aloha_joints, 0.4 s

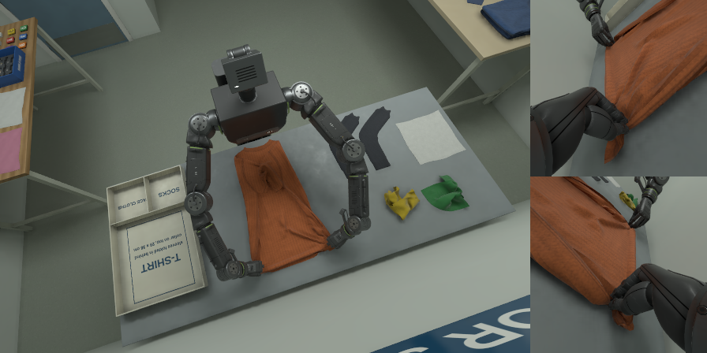R joints 70 25 -83 37 118 -63 -80, 633 -187 14, 0 0 -100, 21 98 0, 0, tips 13 32 105, 18 42 105, 4 44 105, -11 38 102, -24 40 92. L joints 73 29 -92 46 123 -54 -71, 631 180 14, 0 0 -100, -31 95 0, 0, tips 13 -31 105, 18 -42 105, 4 -42 105, -10 -39 103, -23 -40 92. Torso joints 708. Base. Camera 672 -73 1187, -35 4 -93, 30 95 -7
[1.271, 0.509, -1.610, 0.810, 2.146, -0.943, -1.241, 0.00, 0.013, -0.031, 0.105, 0.018, -0.042, 0.105, 0.004, -0.042, 0.105, -0.010, -0.039, 0.103, -0.023, -0.040, 0.092, 1.223, 0.441, -1.444, 0.649, 2.063, -1.106, -1.397, 0.00, 0.013, 0.032, 0.105, 0.018, 0.042, 0.105, 0.004, 0.044, 0.105, -0.011, 0.038, 0.102, -0.024, 0.040, 0.092, 0.708, 0.000, 0.000, 0.000]

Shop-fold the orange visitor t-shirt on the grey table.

[1.266, 0.504, -1.610, 0.801, 2.147, -0.942, -1.246, 0.00, 0.020, -0.074, 0.075, 0.014, -0.016, 0.090, 0.004, -0.029, 0.098, -0.010, -0.039, 0.102, -0.023, -0.040, 0.092, 1.281, 0.479, -1.514, 0.749, 2.097, -1.085, -1.321, 0.00, 0.020, 0.077, 0.074, 0.014, 0.017, 0.091, 0.004, 0.031, 0.098, -0.011, 0.038, 0.102, -0.023, 0.041, 0.092, 0.708, 0.000, 0.000, 0.000]
